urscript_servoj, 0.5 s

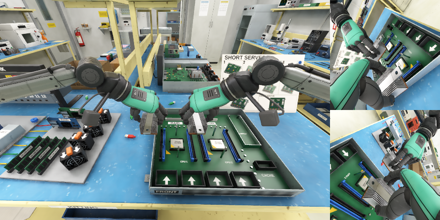R joints 93 62 -75 120 100 -59 -40, 466 -105 152, 34 1 -94, 0 100 1, 50, tips 15 13 124, 25 79 126, 6 79 126, -10 43 56, -22 42 50. L joints 103 54 -86 118 98 -54 -34, 470 52 146, 33 -1 -94, 1 100 -1, 50, tips 14 -14 124, 24 -79 126, 7 -79 125, -10 -43 56, -22 -41 51. Torso joints 220. Base. Camera 159 -1 432, 79 0 -62, 0 -100 0
servoj([1.6318, 1.0834, -1.3021, 2.0902, 1.7376, -1.0349, -0.6954]) # right
rq_move(121) # right
set_thumb([0.015, 0.013, 0.124]) # right
set_index([0.025, 0.079, 0.126]) # right
set_middle([0.006, 0.079, 0.126]) # right
set_ring([-0.010, 0.043, 0.056]) # right
set_little([-0.022, 0.042, 0.050]) # right
servoj([1.7893, 0.9440, -1.4960, 2.0517, 1.7086, -0.9379, -0.5913]) # left
rq_move(122) # left
set_thumb([0.014, -0.014, 0.124]) # left
set_index([0.024, -0.079, 0.126]) # left
set_middle([0.007, -0.079, 0.125]) # left
set_ring([-0.010, -0.043, 0.056]) # left
set_little([-0.022, -0.041, 0.051]) # left
set_torso([0.220])
set_base([0.000, 0.000, 0.0000])

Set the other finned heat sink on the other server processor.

servoj([1.6348, 1.0789, -1.3024, 2.0913, 1.7341, -1.0372, -0.6885]) # right
rq_move(160) # right
set_thumb([0.017, 0.040, 0.119]) # right
set_index([0.023, 0.066, 0.124]) # right
set_middle([0.006, 0.065, 0.122]) # right
set_ring([-0.010, 0.042, 0.056]) # right
set_little([-0.021, 0.041, 0.051]) # right
servoj([1.7888, 0.9501, -1.4942, 2.0546, 1.7121, -0.9376, -0.5952]) # left
rq_move(161) # left
set_thumb([0.016, -0.041, 0.118]) # left
set_index([0.022, -0.066, 0.124]) # left
set_middle([0.006, -0.065, 0.122]) # left
set_ring([-0.010, -0.042, 0.056]) # left
set_little([-0.021, -0.041, 0.052]) # left
set_base([0.000, -0.084, -0.0003])
